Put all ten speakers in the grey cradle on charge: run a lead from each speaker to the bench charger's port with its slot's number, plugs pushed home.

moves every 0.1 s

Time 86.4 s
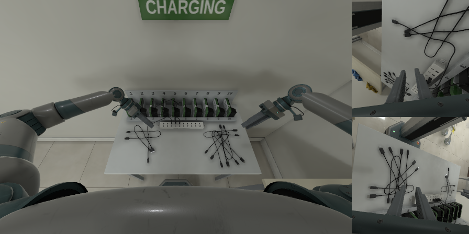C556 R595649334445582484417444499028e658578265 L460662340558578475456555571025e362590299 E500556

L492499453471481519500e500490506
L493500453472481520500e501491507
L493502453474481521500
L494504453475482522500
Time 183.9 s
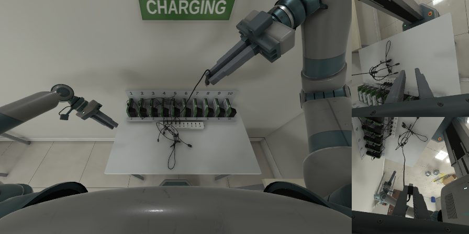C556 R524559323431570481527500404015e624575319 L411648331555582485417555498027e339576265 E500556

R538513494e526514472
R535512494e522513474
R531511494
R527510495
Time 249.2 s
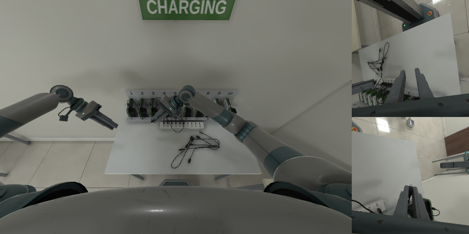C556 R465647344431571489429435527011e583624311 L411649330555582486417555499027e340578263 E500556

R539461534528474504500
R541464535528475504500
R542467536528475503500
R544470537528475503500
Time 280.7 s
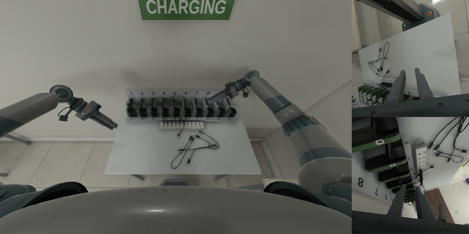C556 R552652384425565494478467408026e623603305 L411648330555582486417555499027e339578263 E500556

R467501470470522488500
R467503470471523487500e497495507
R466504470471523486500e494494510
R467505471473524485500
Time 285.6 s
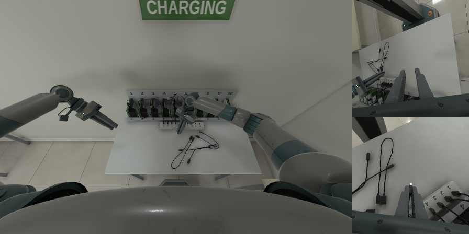C556 R503684344474592470423498563008e591615316 L411649330555582486417555499027e340578263 E500556

R503425507516493500500e521466517
R504420510517492499500
R504418515518491498500
R505418519518491498500
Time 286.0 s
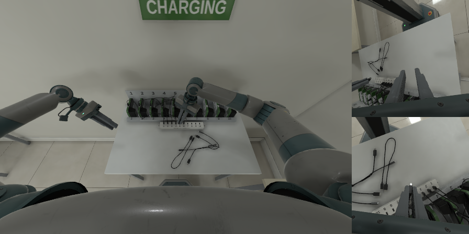C556 R504657348477597489417486554008e597603323 L411649330555582486417555499027e340578263 E500556

R506420524519491497500
R508421529519492497500
R508424535519491496500
R510427540518491495500e498449520
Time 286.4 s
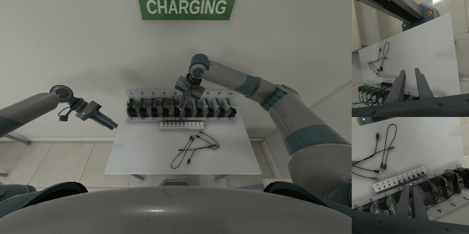C556 R506630359481598509411479541008e599587330 L411649330555582486417555499027e340578263 E500556

R511433547518491494500e497449518
R512440553518492494500
R513455556519492494500
R514472554519492493500
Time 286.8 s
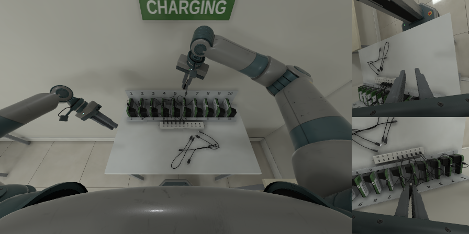C556 R509612375485596525407478528008e598571335 L411649330555582486417555499027e340578263 E500556

R514500543519492492500
R514525528519492491500
R513550506519492491500
R512566487519492491500e514539483
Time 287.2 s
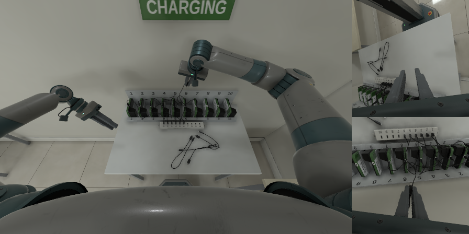C556 R514621387491588547402484513008e600573334 L411649330555582486417555499027e340578263 E500556

R511574472518493490500e512547480
R510576465517493490500e510549478
R509575462515494490500e504551477
R509575462514494491500e502551475
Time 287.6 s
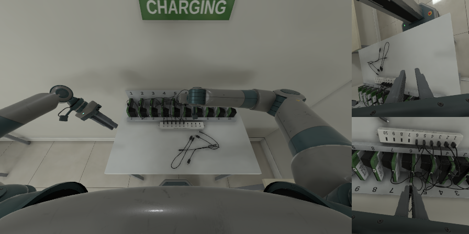C556 R517647376497577563400494503008e604590327 L411649330555582486417555499027e340578263 E500556

R509575464511496493500e499549474
R508575468508497495500e498546474
R506569476e496539476
R505562482502499499500e495532480
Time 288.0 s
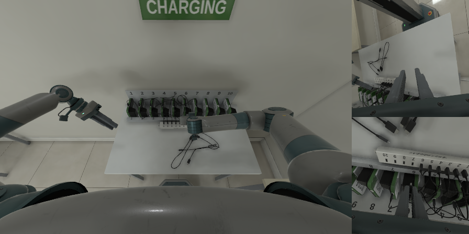C556 R519672366499571570400499499008e603606318 L411649331555582486417555499027e340578263 E500556

R504549489
R502537494
R501523497
R501514498
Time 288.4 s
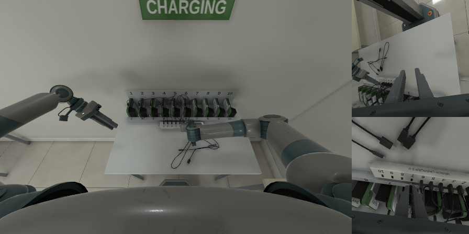C556 R520685364499571570400500499008e602613313 L411649331555582486417555499027e340578263 E500556

R501507499
hold
R501500499
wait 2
R500500499
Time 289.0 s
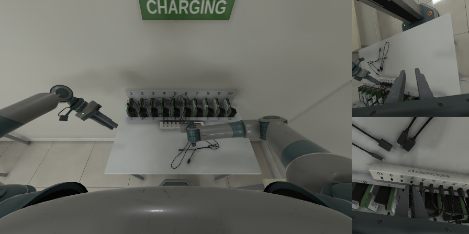C556 R520686364499571570400499499008e602614312 L411649331555582486417555499027e340578263 E500556

R500501499500500499500
R500503499
R500504499
R501505499
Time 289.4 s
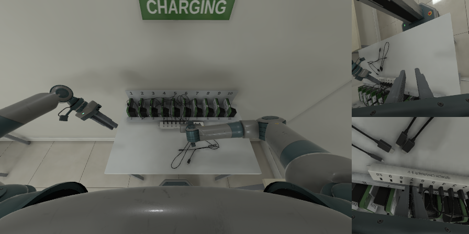C556 R520688364500571570400500499008e601615312 L411649331555582486417555499027e340578263 E500556

R501506499
R501506499e498500501
R501507499
R501508498
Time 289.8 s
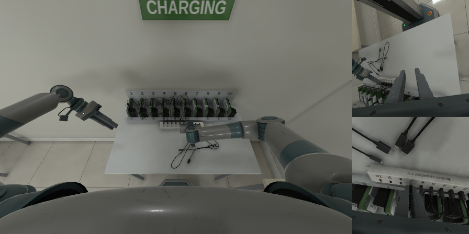C556 R520689365500571571400500499008e601615312 L411649331555582486417555499027e340578264 E500556

R501510499
R501510499
hold
hold
R501502499499500500500
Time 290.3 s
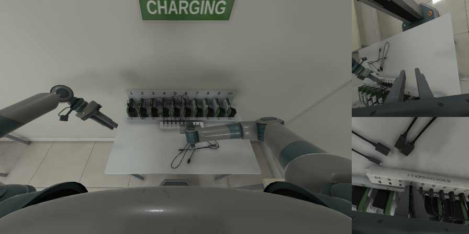C556 R520690365500570571400500499008e600616312 L411649331555582486417555499027e340578264 E500556

R501500499500500500513
R501499499
hold
hold
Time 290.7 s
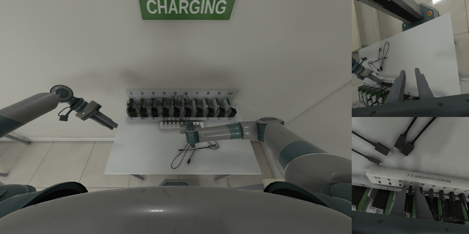C556 R520690364500570571400501499021e600616311 L411649331555582486417555499027e340578263 E500556

R501497497
R501496495
R501492492
R500485485
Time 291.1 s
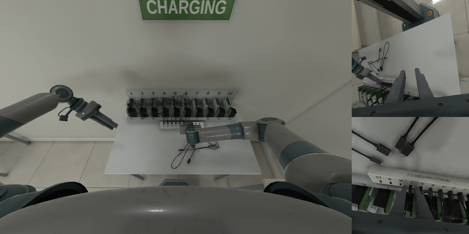C556 R520689363500570571400500499021e601616311 L411649331555582486417555499027e340578263 E500556

R501477476e505495501
R503469467499497498500
R507463462497494497500
R514464461493488494500
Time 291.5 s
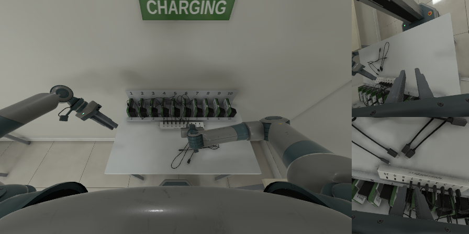C556 R521678352498572569400503494021e604614311 L411649331555582486417555499027e340578263 E500556

R522468462490482492500e535465505
R532476464488476490500e546453502
R540483467487472489500e554444496
R546490468486469489500
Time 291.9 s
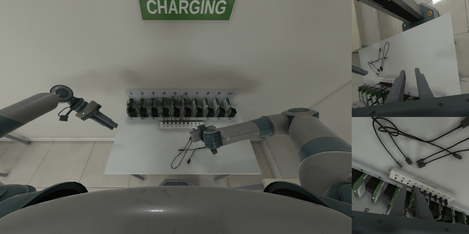C556 R532670340489581557407512466021e619600312 L411649331555582486417556499027e340578263 E500556

R548494470486467490500
R549498471487466492500
R550501472487466493500
R551504473488465495500e546442465
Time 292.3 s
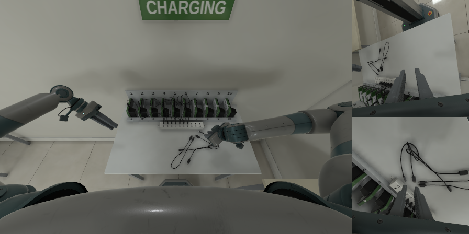C556 R548670330479590537430513430021e639580303 L411649331555582486417555499027e339578264 E500556

R550508474489465497500e538445467
R548513476490465499500
R543518478491466500500
R535524483493471501500e508477493
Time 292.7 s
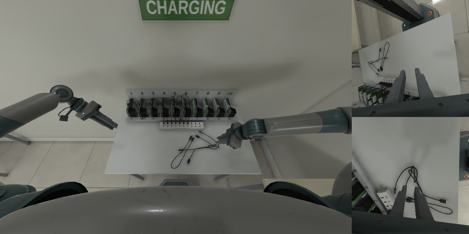C556 R564675323470594516465504407021e650563293 L411649331555582486417555499027e339578264 E500556

R525528488495476501500e501496499
R513528493497484501500e497509503
R503525496498490501500e495516505
R498519499499495500500e495518504
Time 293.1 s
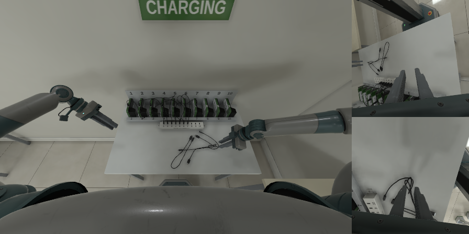C556 R569685320466594506483500401021e650563292 L411649331555582486417555499027e339578264 E500556

R497512499e497515501
R498506499
hold
hold
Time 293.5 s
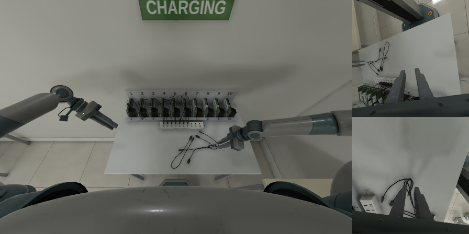C556 R568687321467594505484500401021e649567293 L411649331555582486417555499027e339578264 E500556

hold
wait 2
R500502499 L506500497
R499504499500500500497e499508499 L515502494501501502500
R497508499e498511500 L529506490503502504500
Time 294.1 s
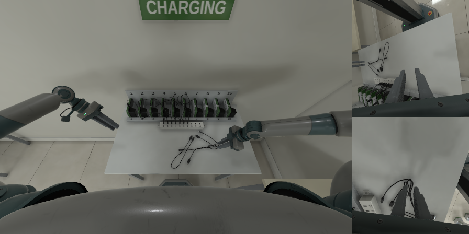C556 R568688321467594505484500401018e649568292 L414649330554583486416554500027e340579264 E500556

R495511500500500501500e497513501 L542509486504504506500
R495513499e496515501 L555512481505505507500
R495513500e496516500 L564514479506506508500
R496511500e496513501 L569516477506506508500
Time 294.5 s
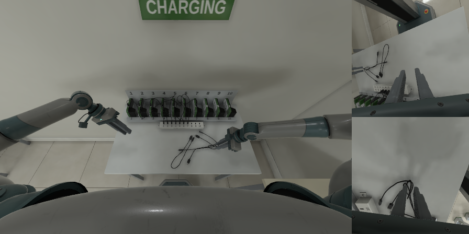C556 R566693321466594505484499401018e648573292 L433654324545588488412546508027e343585269 E500556

R496508500e496509503 L570516477506506509500
Re497504503 L569517477506507509500
R499502499 L569518477506507509500
R500500499 L569519477506507509500
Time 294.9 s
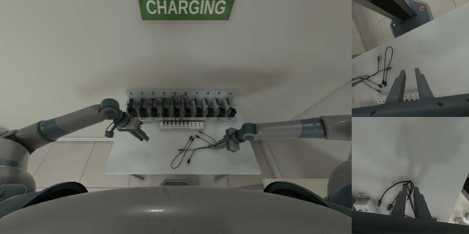C556 R565694321466594505484500401018e647575292 L454660318535593490408537517027e356599283 E500556

R500500499500500500482 L569519476505507509500e565545545
L569520477505507510500e573543545
L568521477505507510500
L568522477505507510500
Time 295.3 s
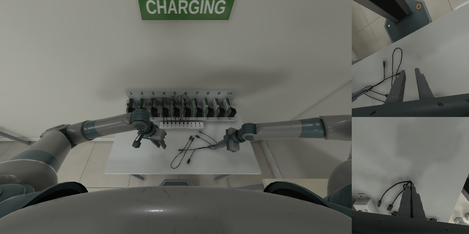C556 R565694321466594505484500401002e647575292 L481668309522597494407523528027e380614298 E500556

L567523477505507509500
L566526477504507509500
L564529478504507510500
L559533480504507510500
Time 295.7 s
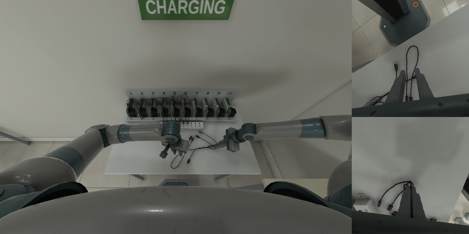C556 R565694321466594505484500401002e647575292 L504678302510599497407510536027e410626306 E500556

L552536482504507509500
L539536485503506507500e555512497
L528533489502504505500e538508495
R498497498 L515525494
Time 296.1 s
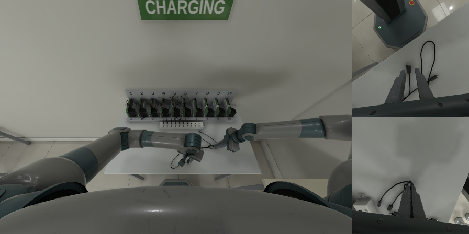C556 R564694321466594505484500401002e646575293 L516689298501600499409501542027e431631306 E500556

R498496499 L506516497501501501500
R499494499 L501508498
R499492499
R500492499
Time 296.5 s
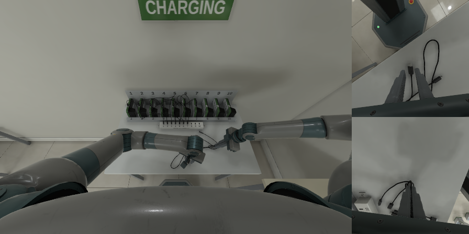C556 R565693321466594505484500401002e647575292 L519694297500600500410500543027e434632304 E500556

R499493499
hold
hold
hold
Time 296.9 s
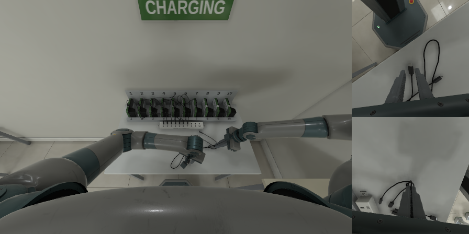C556 R565692321466594505484500401002e647574292 L519694297500600500410500543027e434632304 E500556

hold
hold
L498499500
R498499498
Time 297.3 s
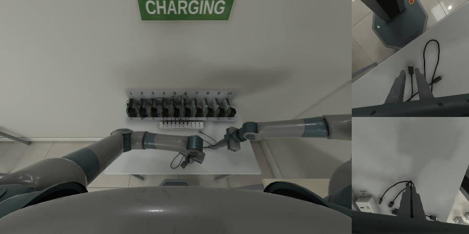C556 R565692321466594505484500401002e647574292 L518694297500600500410500543027e434632304 E500556

hold
hold
R498499499
hold
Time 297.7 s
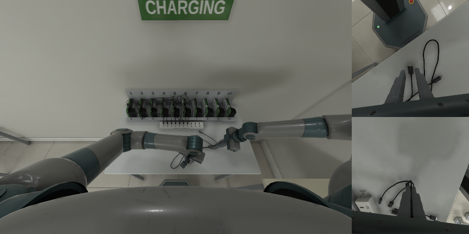C556 R564692321466594505484500401002e647574292 L518694298500600500410500543027e434632304 E500556

hold
L498503498503501506503
L498507498506502512500
L498512498509502517500
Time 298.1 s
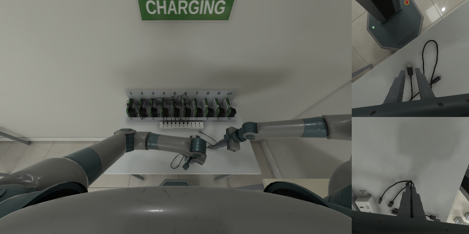C556 R564692321466594505484500401002e648574292 L518695297494600503410494544030e438632304 E500556

L498514499509502517500e541495504
L498512499507501512500e530492507
L498508500e516490509
Le506493507
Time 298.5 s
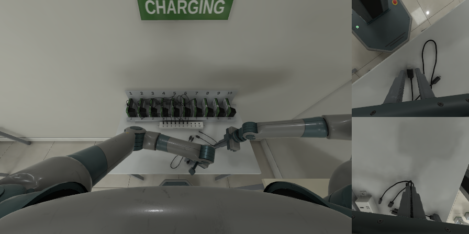C556 R564692321466594505484499401002e647574292 L517699297478597511413476544030e448630306 E500556

hold
hold
L499499499500500500497
L500499499500500500496
